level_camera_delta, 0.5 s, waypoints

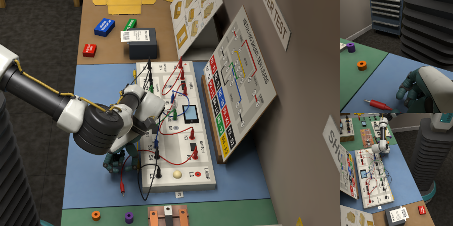R -108 1099 869, 8 85 -52, -98 -1 -18, 8, tips 17 31 106, 18 63 108, 7 43 74, -10 40 66, -21 39 60. Base. Camera 1131, 2 69 72, 100 -3 0

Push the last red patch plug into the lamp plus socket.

R501504496500499500501t501500500i499500500m500500500r500500500l500500500 B500500500
